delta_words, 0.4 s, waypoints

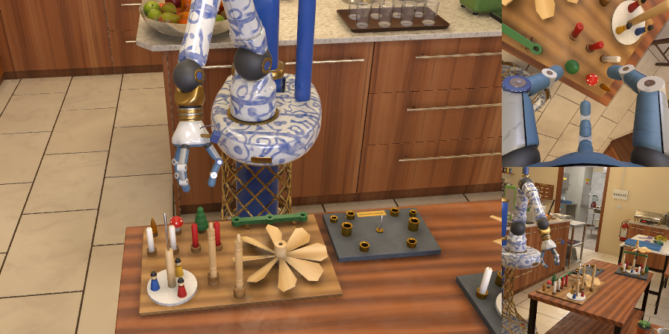R -139 750 1117, 3 92 -40, -97 -7 -23, 69, tips 0 -43 147, 36 21 147, -37 21 147. Base. Camera 901, 0 53 84, 100 0 0

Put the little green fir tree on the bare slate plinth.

R right 13 up 4 near 5 tipaway 2 cw 21 tipright 17 open 1i501500500m500500500 B500500500
